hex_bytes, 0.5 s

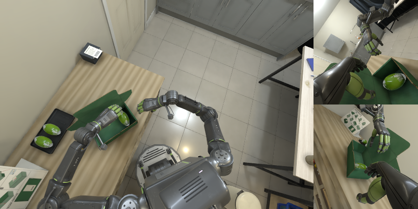R 10 900 252, -21 98 -3, -97 -21 -15, 66, tips 15 6 124, 21 87 125, 4 88 126, -12 88 122, -28 90 109. L -173 841 207, 4 90 43, -75 31 -58, 74, tips 15 -2 124, 21 -91 126, 4 -91 125, -13 -91 121, -27 -93 107. Base. Camera 1885, 8 94 32, 100 -9 0

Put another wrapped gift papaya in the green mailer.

8008008008008008004F18008008008008008008008008008008008008008008005E2A8A2297857F57513BD800800800800800800800800800800800800800800800800800800
